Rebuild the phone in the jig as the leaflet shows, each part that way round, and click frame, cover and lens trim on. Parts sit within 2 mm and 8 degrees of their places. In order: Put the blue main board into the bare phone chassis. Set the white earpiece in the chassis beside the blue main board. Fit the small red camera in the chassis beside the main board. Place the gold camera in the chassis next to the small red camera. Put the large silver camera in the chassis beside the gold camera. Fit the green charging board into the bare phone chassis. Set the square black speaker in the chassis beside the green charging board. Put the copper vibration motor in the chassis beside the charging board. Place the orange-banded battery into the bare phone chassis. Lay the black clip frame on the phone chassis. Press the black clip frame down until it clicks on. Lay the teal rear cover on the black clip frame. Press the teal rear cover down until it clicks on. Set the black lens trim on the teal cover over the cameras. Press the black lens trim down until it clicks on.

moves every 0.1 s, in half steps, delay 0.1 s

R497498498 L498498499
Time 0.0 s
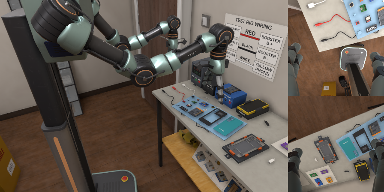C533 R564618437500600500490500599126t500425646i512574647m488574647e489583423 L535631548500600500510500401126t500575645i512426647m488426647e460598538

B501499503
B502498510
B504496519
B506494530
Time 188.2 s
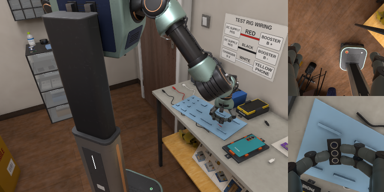C533 R589682462500600500410500544017t500480630i512515631m488515631e550590401 L441631604500600500589500454126t500575645i512426647m488426647e408598536

R581500419500560500500
R576504423500556500500
R566506431501550498500
R553508442501542498500
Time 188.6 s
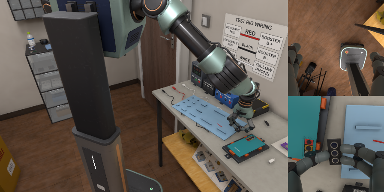C533 R607683444500600500439500580017t500480630i512515631m488515631e558580398 L441631604500600500589500454126t500575645i512426647m488426647e408598536

R544512452500532500500
R527512470500520500500
R514512483498512499500
R506508492498506499500
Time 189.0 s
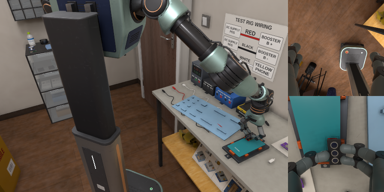C533 R615685435500600500457499591017t500480630i512515631m488515631e560580401 L441631604500600500589500454126t500575645i512426647m488426647e408598536

R501504496
R498500499
hold
hold
hold
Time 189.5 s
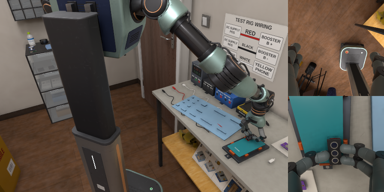C533 R616687434500600500459500591017t500480630i512515631m488515631e560581402 L441631604500600500589500454126t500575645i512426647m488426647e408598536

hold
hold
R496496499
hold
hold
R497498501
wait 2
R498500499
R497502498
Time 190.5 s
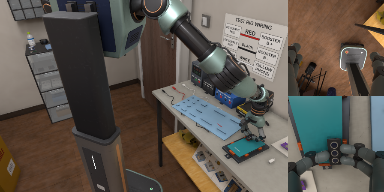C533 R616687435500600500459500591017t500480630i512515631m488515631e560581402 L441631604500600500589500454126t500575645i512426647m488426647e408598536

R497502498
R498502499
R497502501
R497502501
